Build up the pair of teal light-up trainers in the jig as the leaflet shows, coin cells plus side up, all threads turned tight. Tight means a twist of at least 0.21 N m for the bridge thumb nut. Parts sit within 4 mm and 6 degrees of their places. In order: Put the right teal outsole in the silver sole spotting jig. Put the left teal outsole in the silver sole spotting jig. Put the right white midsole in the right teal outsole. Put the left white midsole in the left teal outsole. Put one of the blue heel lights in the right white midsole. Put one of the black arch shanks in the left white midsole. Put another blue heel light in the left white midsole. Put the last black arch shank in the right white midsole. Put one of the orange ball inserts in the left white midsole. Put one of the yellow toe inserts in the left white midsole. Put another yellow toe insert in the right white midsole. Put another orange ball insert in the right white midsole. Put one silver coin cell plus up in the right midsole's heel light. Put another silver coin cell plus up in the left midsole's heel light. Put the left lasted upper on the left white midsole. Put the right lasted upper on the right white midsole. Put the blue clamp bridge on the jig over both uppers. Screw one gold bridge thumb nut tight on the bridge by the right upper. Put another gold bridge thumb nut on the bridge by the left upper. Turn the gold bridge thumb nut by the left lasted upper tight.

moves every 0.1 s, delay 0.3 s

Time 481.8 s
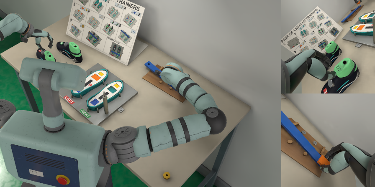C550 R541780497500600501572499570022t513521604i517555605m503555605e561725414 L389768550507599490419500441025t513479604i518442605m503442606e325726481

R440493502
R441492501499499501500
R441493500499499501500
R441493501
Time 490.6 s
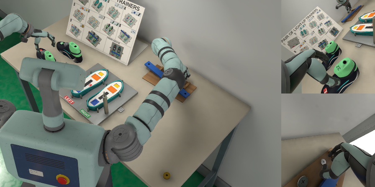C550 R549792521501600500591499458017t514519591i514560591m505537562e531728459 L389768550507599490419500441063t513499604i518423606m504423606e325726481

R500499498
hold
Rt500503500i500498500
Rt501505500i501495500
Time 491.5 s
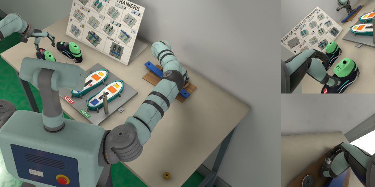C550 R549795521501600500591500458010t514523591i515555591m505537562e531729459 L389768550507599490419500441063t513499604i518423606m504423606e325726481

Rt500499500i500499500
Rt500501499i500498499m500500499
Rt500503498i501497498m500500497
hold
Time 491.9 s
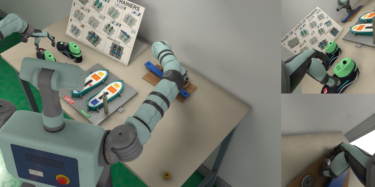C550 R549795521501600500591500458008t514524591i515552592m505537562e531729459 L389768550507599490419500442063t513499604i518423606m504423606e325726481

Rt501504498i501495498m500500497
Rt500504499m500500497
hold
Rm500500497
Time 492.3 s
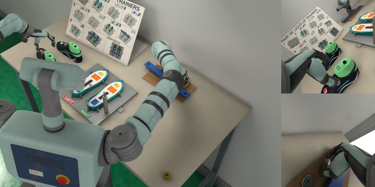C550 R549795521501600500591500458008t515524590i515552591m505537559e531729459 L389768550507599490419500441063t513499604i518423606m504423606e325726481

hold
R500496498
R500493498m500501498
R500489499
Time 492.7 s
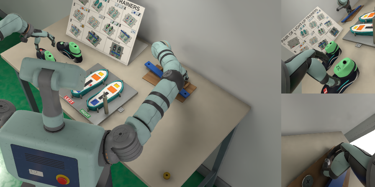C550 R549795521501600500591500458008t515524591i515552592m505537556e531729459 L389768550507599490419500441063t513499604i518423606m504423606e325726481

R500486498500499501500
R498482497
R496480497500499500500
R494478496500497500500
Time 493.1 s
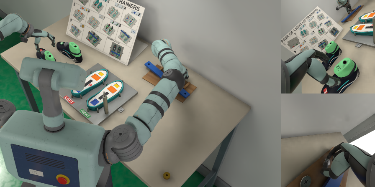C550 R549791521500600500591500458008t514524591i515552592m505538554e532727458 L389768550507599490419500441063t513499604i518423606m504423606e325726481

R490478495500495500500
R485480492500493501500
R481484490500492501500
R478488489500491501500
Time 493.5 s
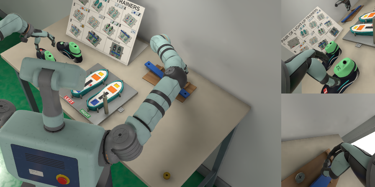C550 R546782520500600500593500463008t514524591i515551592m505538554e533720456 L389768550507599490419500442063t513499604i518423606m504423606e325726481

R476492490500490501500
R476496490500489501500
R476498489500489502500
R476498488500490502500
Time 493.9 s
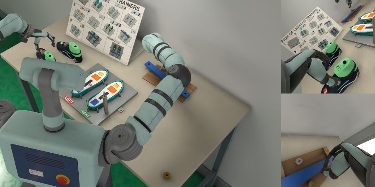C550 R536777516499600501597501476008t514524591i515551592m505538554e535714451 L389768550507599490419500442063t513499604i518423606m504423606e325726481

R475498489500490501500
R475498489499489501500t501504498i500497499
R476498489499489502500
R476498489500489502500
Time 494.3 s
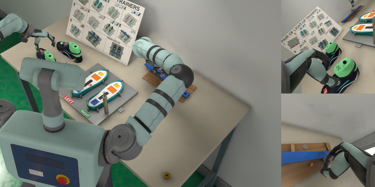C550 R525777512498600501600503493008t514524591i515551592m505538554e537711449 L389768550507599490419500442063t513499604i518423606m504423606e325726481

R476497489500489501500
R476497489500490501500
R476498489499490502500
R476498489499489502500
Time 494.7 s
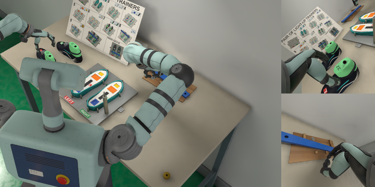C550 R514777507496600500599504510008t515524591i515552592m505538554e536709448 L389768550507599490419500442063t513499604i518423606m504423606e325726481

R476498490500489501500e498504504
R476498490500490501500e496503505
R476498489499490501500
R476498489499489501500
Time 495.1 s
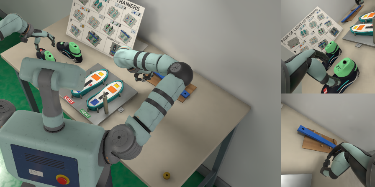C550 R503776503495600499596505527008t515524591i515552592m505538554e535709449 L388768550507599490419500442063t513499604i518423606m504423606e325726481

R476498489499489502500
R475498489500489502500
R475498489500489501500
R476498489499489501500
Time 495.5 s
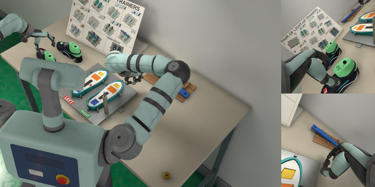C550 R491776498493600497590507542008t515524591i515552592m505538554e533708451 L388768550507599490419500442063t513499604i518423606m504423606e325726481

R476498489499489501500
R476498489499490501500
R476498489499490501500
R476497490499489502500e492506508
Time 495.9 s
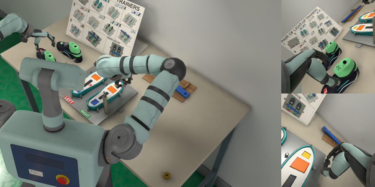C550 R480776494493600495582508557008t515524591i515552592m505538554e529707454 L388768550507599490419500441063t513499604i518423606m504423606e325726481

R476497490499489502500
R476498489500489501500
R476499489500489501500
R476498489499489501500
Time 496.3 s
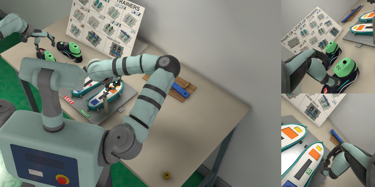C550 R469775490492599493571511569008t515524591i515552592m505538554e524707457 L388768550507599490419500442063t513499604i518423606m504423606e325726481

R476498489499489501500
R477500489499490501500
R480502490499491501500
R485506493500493501500
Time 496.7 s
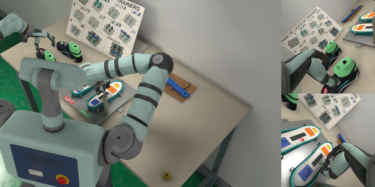C550 R458775485493599491558512580008t515524591i515552592m505538554e518707460 L388768550507599490419500441063t513499604i518423606m504423606e325726481

R489510495500495501500e493514508
R494510496e497516507
R497509497500498500500e499512505
R499507498
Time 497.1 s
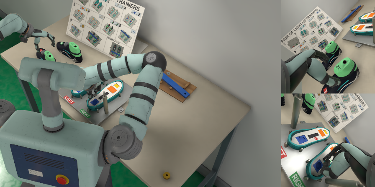C550 R450778483494599489549513586008t515524591i515552592m505538554e513710463 L388768550507599490419500441063t513499604i518423606m504423606e325726481

R500505498500500501500
hold
hold
R501499499
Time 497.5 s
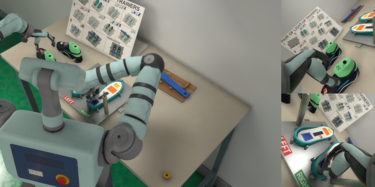C550 R449782482493599489547513587008t515524591i515552592m505538554e512713465 L388768550507599490419500442063t513499604i518423606m504423606e325726481

hold
R501499498
R501502496
R501506494500500499500
R500508495
R500507497
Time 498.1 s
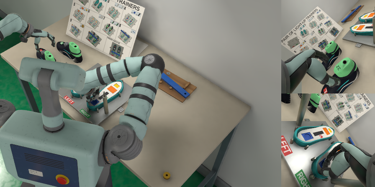C550 R449783482493599489548513587008t515524591i515552592m505538554e512714465 L388768550507599490419500442063t513499604i518423606m504423606e325726481

R501504500
R502501501
Rt499504498i501496498
hold
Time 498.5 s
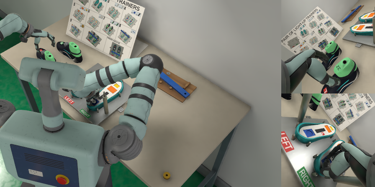C550 R449786481494599489548513587008t515524591i515552592m505538554e511716466 L388768550507599490419500441063t513499604i518423606m504423606e325726481

hold
Rt500502499i500498499
Rt501500500i499500500
Rt501499500i500501500
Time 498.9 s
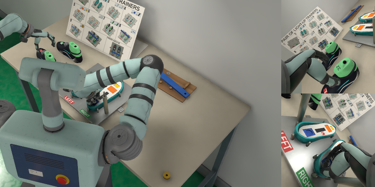C550 R450787481494599489548513587008t514524591i515552592m505538554e511716466 L388768550507599490419500442063t513499604i518423606m504423606e325726481

Rt500498500i500502500
R501498499t500497500i500503500
R501497499t499499500i499504500m500499504
R500495499m500499506
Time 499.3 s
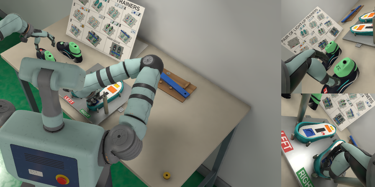C550 R450787481494599489548513587009t515524591i515552592m505538554e511716466 L388768550507599490419500441063t513499604i518423606m504423606e325726481

R500494499m500499506
Rm500500504
Rm500500503
R501498498
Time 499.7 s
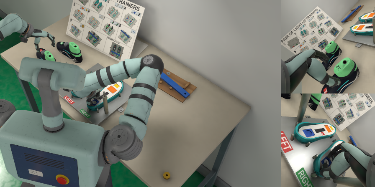C550 R450786481494599489548513587012t514522591i514556592m505536558e511715466 L388768550507599490419500442063t513499604i518423606m504423606e325726481

hold
Rt500503500i500496500
R503499497t501505500i501494500
R505499495
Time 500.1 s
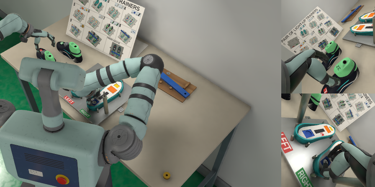C550 R450785481494599489548513587012t514523591i514557592m505536562e511714465 L388768550507599490419500441063t513499604i518423606m504423606e325726481

R504499495t500503500i501494500
hold
R500500499t500501500
R500501499t500501500i500498499
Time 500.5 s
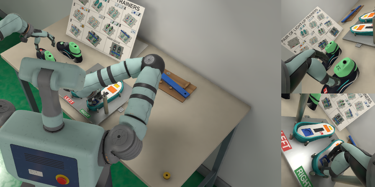C550 R451785480494599489548513587004t515527591i515551592m505536562e513714465 L388768550507599490419500441063t513499604i518423606m504423606e325726481

R501503499t500502500
R501504499
R502502500t501502498i501496498
Rt500502500i500499500
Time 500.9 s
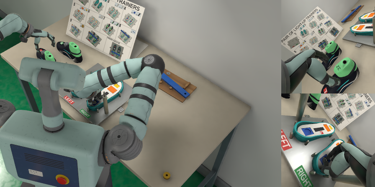C550 R451786480494599489548513587001t515529591i515548592m505536562e512715465 L388768550507599490419500441063t513499604i518423606m504423606e325726481

R500499500t500503499i500497499
R498499500t501506497i501495497m500500498
R497499498t500501501i500502501m500500501
R499498496t500499501m500500501
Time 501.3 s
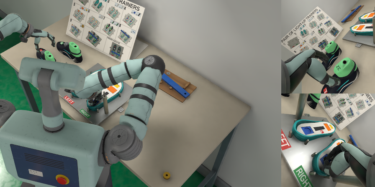C550 R451787481494599489548513587000t515531590i516546591m505536562e513716465 L388768550507599490419500441063t513499604i518423606m504423606e325726481

R501498495
R503499496t499498501
R504499498
R504499499i499501501
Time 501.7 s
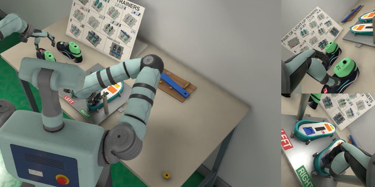C550 R450787480494599489548513587000t515532590i516547591m505536563e512715466 L388768550507599490419500441063t513499604i518423606m504423606e325726481

R501499500
R499498500i499501500
R499490500e502498499
R500481499e504494497
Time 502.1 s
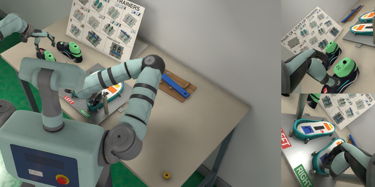C550 R451787480494599489548513587000t515531591i515547592m505536563e513715465 L388768550507599490419500441063t513499604i518423606m504423606e325726481

R500479498e503491496
R501482499i500499500e501488495
R501488499e501494497
Re502502500
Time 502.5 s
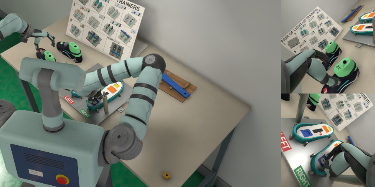C550 R451781480494599489548513587000t514531591i515548592m505536563e513712464 L388768550507599490419500441063t513499604i518423606m504423606e325726481

hold
hold
hold
R503489500500499500500t500498500i499503500
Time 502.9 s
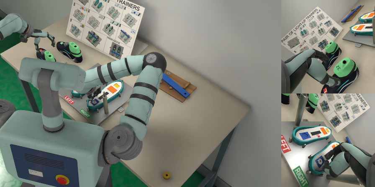C550 R451778480494599489548513587000t514531591i515547592m505536563e514710463 L388768550507599490419500441063t513499604i518423606m504423606e325726481

R508481503500497500500t500492501i499509500
R522485511501492500500t500488500i499512499
R536492519502486500500
R546497525502483500500i499505500
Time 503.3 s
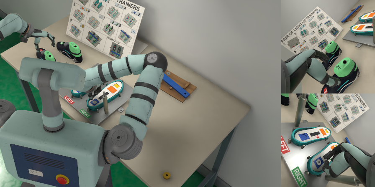C550 R452774481494599489546513588002t514529591i515550592m505536563e516708461 L388768550507599490419500441063t513499604i518423606m504423606e325726481

R550499527502481499500
R550500527503481499500
R549501527503481500500
R549501527503480500500
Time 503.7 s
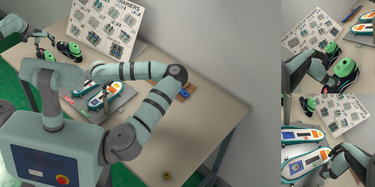C550 R471773492497599489523511597016t514519591i514560592m505536563e539720451 L389768550507599490419500441063t513499604i518423606m504423606e325726481

R550501527503480499500
R550501527503481500500
R550501527503481500500
R550500527503480500500
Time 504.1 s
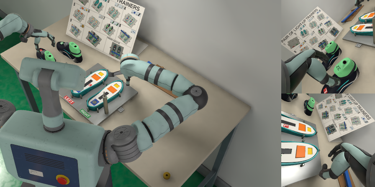C550 R493774504500600493493507599017t514519591i514560592m505536563e553730436 L389768550507599490419500441063t513499604i518423606m504423606e325726481

R550500527503480500500
R550501528503481500500
R548502527503481500500
R542507523503482500500
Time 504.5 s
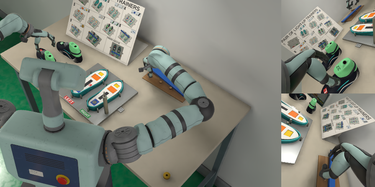C550 R516774517501600496464504593017t514519591i514560592m505536563e556736431 L389768550507599490419500441063t513499604i518423606m504423606e325726481

R534513519502486500500
R520516511501492500500
R507515503501496499500
R500508499
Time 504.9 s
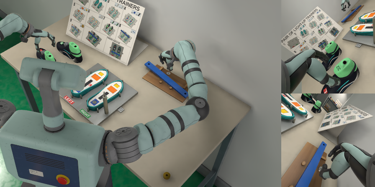C550 R535778528499600499442500581017t514519591i514560592m505536563e552742438 L389768550507599490419500441063t513499604i518423606m504423606e325726481

hold
hold
hold
hold
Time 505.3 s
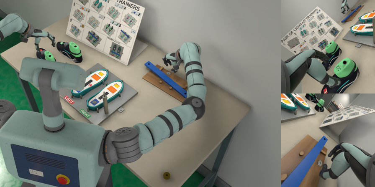C550 R537783529500600500439500579017t514519591i514560592m505536563e551745439 L389768550507599490419500441063t513499604i518423606m504423606e325726481

hold
R499498499
hold
R499498499
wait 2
L502490497t500496501i500502500m500503500
L506481492500498500500t500494501i500504500m500505500
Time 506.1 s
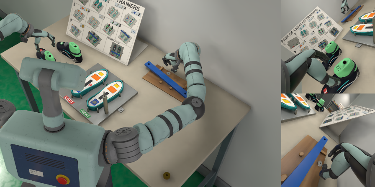C550 R537783529500600500439500579017t514519591i514560592m505536563e550745440 L389768550507599490419500441063t513499604i518423606m504423606e325726481

L516483480501495501500t500495500
L527488468502491501500i500504500m500505500
L534492461502489501500t500498500i500504500m500505500e499485494
L537496457501489501500t500496500i500504500m500505500
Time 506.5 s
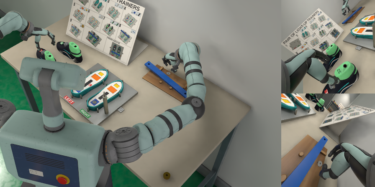C550 R537783529500600500439500579017t514519591i514560592m505536563e550745440 L392763546507599491421500438055t513494605i518426606m504427606e324723480

L539498456500488501500i500504500m500506500
L539498457501488501500i500505500m500506500
L538498457501488501500t500496500i500505500m500506500
L538497456500488501500t500496500i500505500m500506500
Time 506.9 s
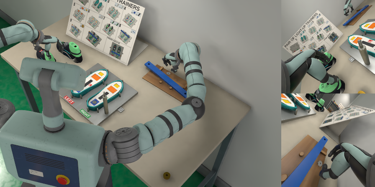C550 R537783529500600500439500579017t514519591i514560592m505536563e550745440 L408761528506600495433500425046t513491605i518431606m504433606e324717478

L538497456500488501500t500496500i500505500m500506500
L538497457501488501500t500496500i500506500m500506500
L538498456501487502500t500496500i500506500m500506500
L538498456500487502500t500495500i500506500m500506500
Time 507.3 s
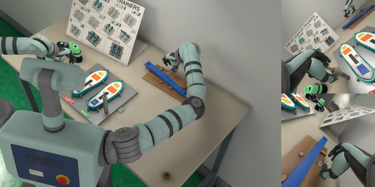C550 R537783529500600500439500579017t514519591i514560592m505536563e550745440 L425761509504600498448500415036t513487605i518437606m504441606e336712486

L538502457500488501500t500495500i500506500m500506500e569469504
L536508459500489501500t500494500i500506500m500506500e570474498
L527520468500491501500t500494500i500506500m500506500
L517530479500494500500t500494500i500506500m499506500
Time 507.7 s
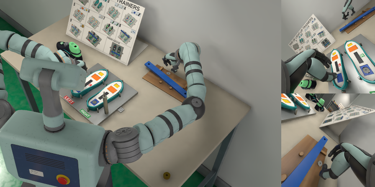C550 R537783529500600500439500579017t514519591i514560592m505536563e550745440 L442761490501600500465500406024t513482605i518444606m504448606e364699491

L507528489t500494500i500506500m499506500
L501519496499499500500t500494499i500507499m500505499
L499509498t500494499i500507499
Lt500494500i500506500
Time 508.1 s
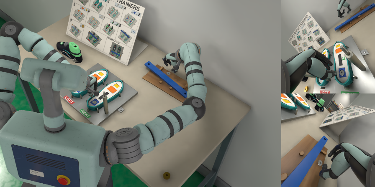C550 R537783529500600500439500579017t514519591i514560592m505536563e550745440 L451773480500600501474501403010t513475605i518451606m503455606e385697490

Lm500501500
Lt500496500
L499500500t500495500
L499508500t500496499i499503499m500501499
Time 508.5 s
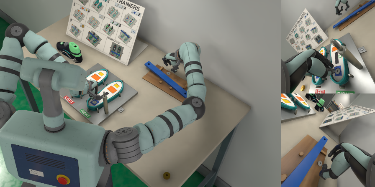C550 R537783529500600500439500579017t514519591i514560592m505536563e550745440 L451775480500600500475500403000t513469605i518457606m504458605e387699491

L499515500t501488496i499508497m500504498
L499515500t501486495i499510496m500504498
L498513499t500496499i500504499m500501500
Li499503499
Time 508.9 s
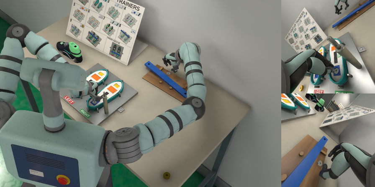C550 R537783529500600500439500579017t514519591i514560592m505536563e550745440 L451779480500600500475500403000t513466604i518458605m504459605e388701492

L499501499t501498499i499502499
L499499499
hold
hold
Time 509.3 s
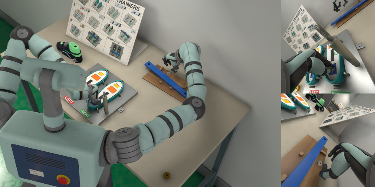C550 R537783529500600500439500579017t514519591i514560592m505536563e550745440 L451783480500600500475500403000t512465605i518458605m503459605e390704493

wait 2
L498498500
hold
Lt500496499
L499499499i501500500
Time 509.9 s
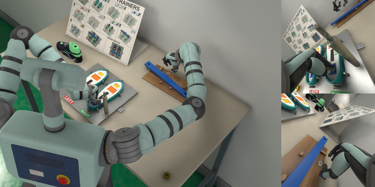C550 R537783529500600500439500579017t514519591i514560592m505536563e550745440 L451783480500600500475500403000t512467605i518460605m503460605e389704493

Lt500496498
L499499499i500499500
L499500499t500497499i500499500
L499501499t501496499
L499501499
L499501499t501492497i500503499m500501499
L499501500t502482492i499509495m501505497
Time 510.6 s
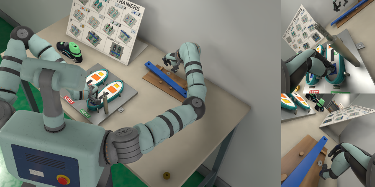C550 R537783529500600500439500579017t514519591i514560592m505536563e550745440 L451783480500600500475500403000t512467604i518460605m503460605e390704493

Lt504474487i498515492m501507496
L500500500
L500500500t503479489i496511494
L500500500i498513493
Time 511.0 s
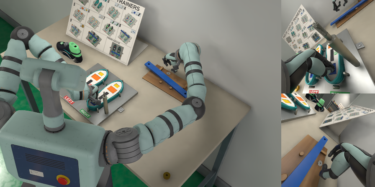C550 R537783529500600500439500579017t514519591i514560592m505536563e550745440 L451784481500600500475500403000t512463603i521462604m504460604e390704493

hold
L500500499
L500501499
hold
